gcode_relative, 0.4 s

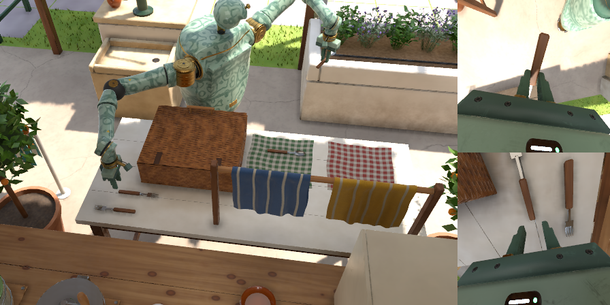R 148 -735 75, 1 0 -100, 57 -82 0, 34. L 392 437 215, 0 -1 -100, -100 -7 0, 15. Base. Camera 1268 -1243 1474, -46 50 -73, 74 68 0

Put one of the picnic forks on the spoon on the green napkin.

T1 G91 G1 X-1.6 Y-1.7 Z-4.7 A0.2 B-0.2 C0.0 S34.1
T2 G91 G1 X0.0 Y0.0 Z0.0 A0.0 B0.0 C0.0 S9.2
